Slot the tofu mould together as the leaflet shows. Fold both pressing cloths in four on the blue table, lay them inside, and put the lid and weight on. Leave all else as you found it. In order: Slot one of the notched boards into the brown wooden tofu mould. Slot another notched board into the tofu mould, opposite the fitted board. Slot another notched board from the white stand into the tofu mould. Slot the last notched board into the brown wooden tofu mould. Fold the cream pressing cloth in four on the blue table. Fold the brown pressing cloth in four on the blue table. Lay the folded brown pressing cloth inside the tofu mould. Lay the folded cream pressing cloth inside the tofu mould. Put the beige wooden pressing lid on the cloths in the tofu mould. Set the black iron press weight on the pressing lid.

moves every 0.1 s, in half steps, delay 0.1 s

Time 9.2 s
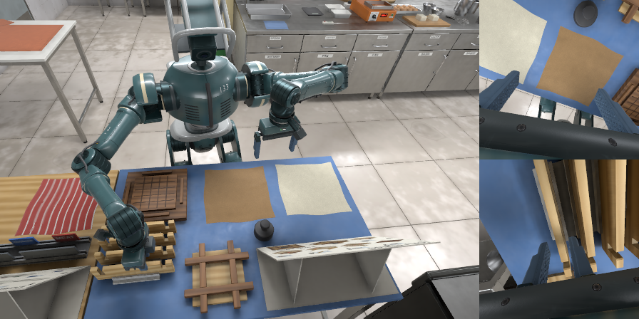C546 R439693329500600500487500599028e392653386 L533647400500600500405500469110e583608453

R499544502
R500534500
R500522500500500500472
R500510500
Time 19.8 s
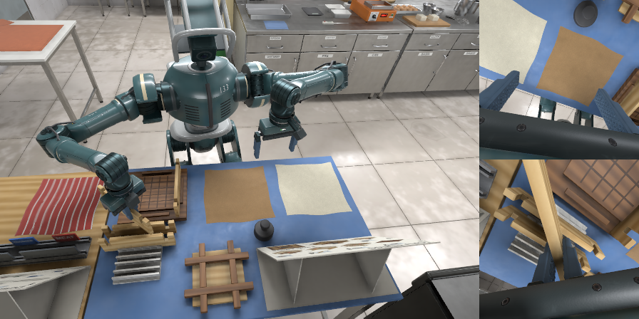C546 R423680363500600499561501579012e363643402 L533647400500600500405500469110e583608454

R459504564500566500500
R459504564500566500500
R462510564500562500500
R464518561500554500500
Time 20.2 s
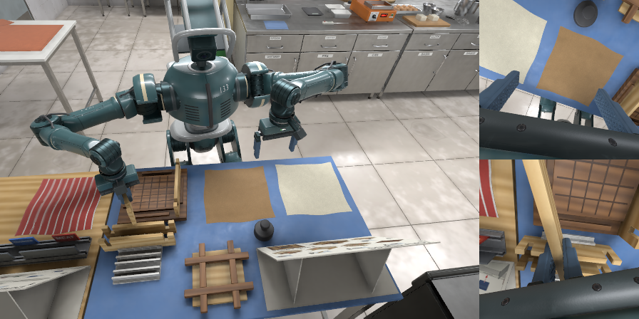C546 R414681377500600499591500542012e353642414 L533647400500600500405500469110e583608454

R467536553503540500500
R470548547503528500500
R477546535500516500500
R483536525500508500500
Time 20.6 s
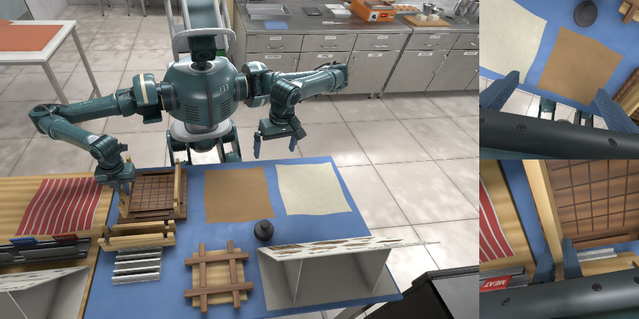C546 R408690388500600500599500516012e345641427 L533647400500600500405500469110e583608454

R493520512
hold
R500500500
hold
hold
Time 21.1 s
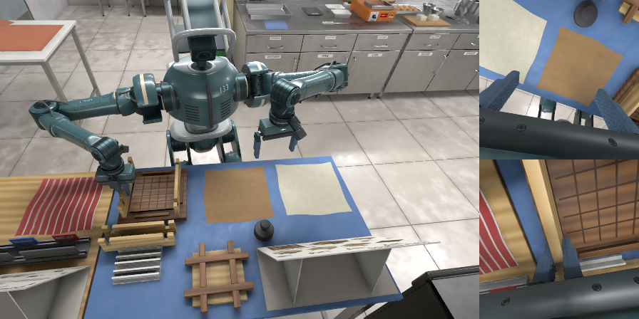C546 R406693390500600500599500514012e343640431 L533647400500600500405500469110e583608454

R498504499
R498510499
R498516499503502500500
R498518499
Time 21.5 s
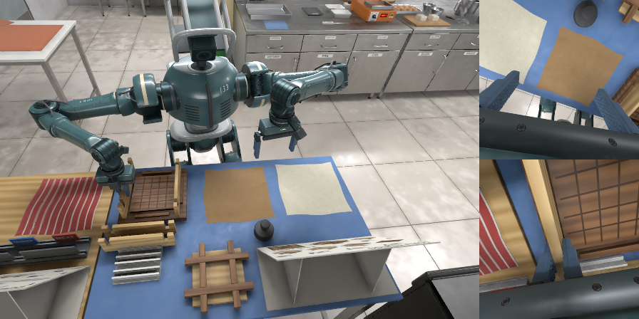C546 R406695390500600500599500514012e343640432 L533647400500600500405500469110e583608454

R500520500500500500500
R499520502
R499516502
R500510500
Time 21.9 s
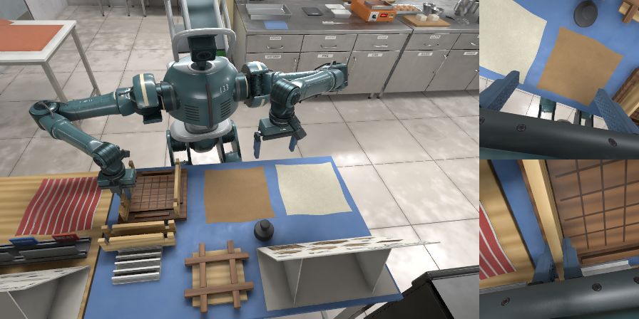C546 R406699390500600500599500513012e343641431 L533647400500600500405500469110e583608454

hold
R500502500
hold
hold
R500502500500500500516
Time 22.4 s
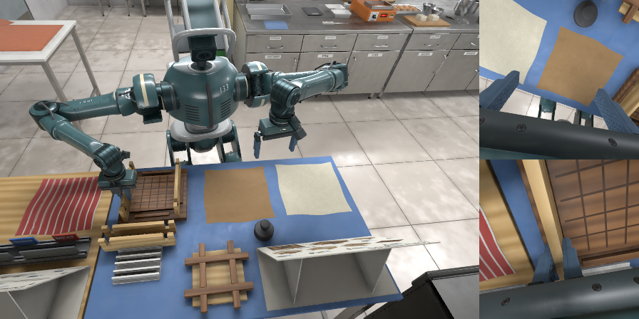C546 R406700390500600501599500513012e343641431 L533647400500600500405500469110e583608454

hold
hold
hold
R500490500
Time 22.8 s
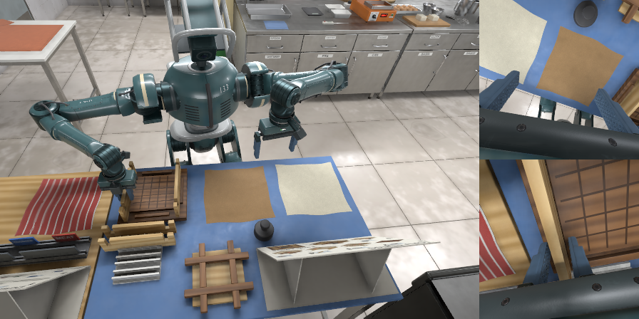C546 R406700390500600501599500513028e343641431 L533647400500600500405500469110e583608454

R500474500
R501452498
R505434497498496499500
R520434491498486499500
